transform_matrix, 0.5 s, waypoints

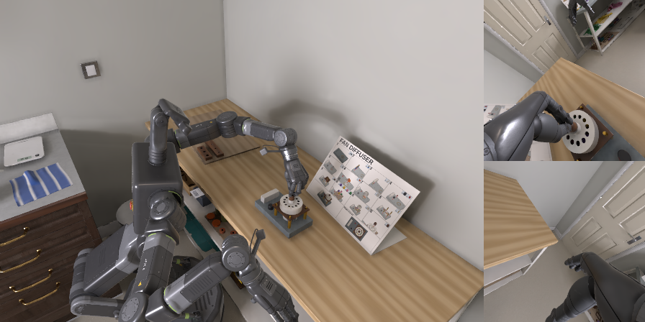R 298 -603 183, 0 0 -100, 70 -71 0, 96, tips 15 -12 123, 21 106 124, 4 106 125, -13 107 122, -28 104 102. L 543 -162 165, 1 -1 -100, -10 99 -1, 0, tips 14 -42 124, 23 -49 125, 6 -49 124, -10 -41 61, -21 -40 55. Base. Camera 90 -1040 1033, 22 78 -59, 96 -28 -1
right matrix: 0.715 0.699 0.003 0.298 0.699 -0.715 0.000 -0.603 0.002 0.003 -1.000 0.183; gripper: 0.096; thumb: 0.015 -0.012 0.123; index: 0.021 0.106 0.124; middle: 0.004 0.106 0.125; ring: -0.013 0.107 0.122; little: -0.028 0.104 0.102
left matrix: -0.994 -0.104 0.012 0.543 -0.104 0.994 -0.010 -0.162 -0.011 -0.011 -1.000 0.165; gripper: 0.000; thumb: 0.014 -0.042 0.124; index: 0.023 -0.049 0.125; middle: 0.006 -0.049 0.124; ring: -0.010 -0.041 0.061; little: -0.021 -0.040 0.055
base: 0.000 0.000 0.000

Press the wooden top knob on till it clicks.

right matrix: 0.715 0.699 0.004 0.300 0.699 -0.715 -0.003 -0.604 0.001 0.005 -1.000 0.183
left matrix: -0.995 -0.103 -0.002 0.541 -0.103 0.995 -0.001 -0.161 0.002 -0.001 -1.000 0.161; gripper: 0.034; thumb: 0.014 -0.015 0.125; index: 0.026 -0.075 0.127; middle: 0.007 -0.078 0.127; ring: -0.010 -0.039 0.064; little: -0.021 -0.039 0.058
